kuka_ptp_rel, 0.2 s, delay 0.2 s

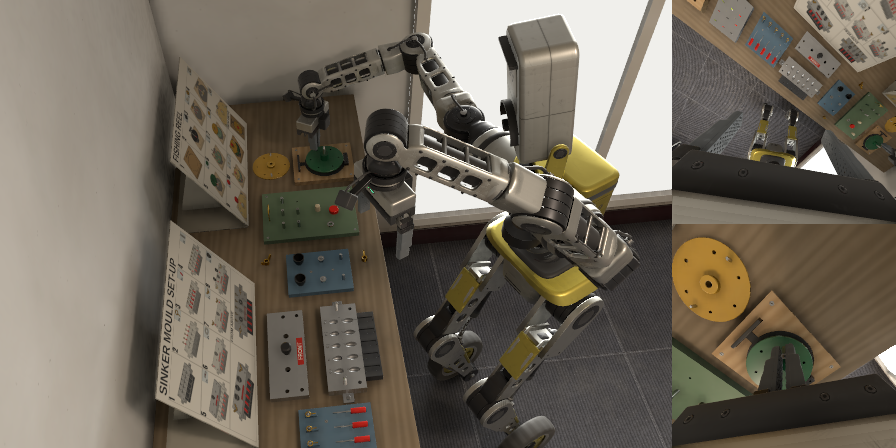R joints 80 108 -94 88 -87 76 -145, 236 -626 877, 0 0 -100, -81 -58 0, 6. L joints 143 -5 -125 35 -30 115 -144, 446 40 1303, 0 0 -100, 0 -100 0, 110. Torso joints 388. Base. Camera 861 649 2166, -31 -58 -76, -86 50 -3

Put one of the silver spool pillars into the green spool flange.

R: PTP_REL {A1 -0.14, A2 0.34, A3 -0.37, A4 0.30, A5 0.05, A6 -0.50, A7 -0.07}
R: GRIP(0.0)
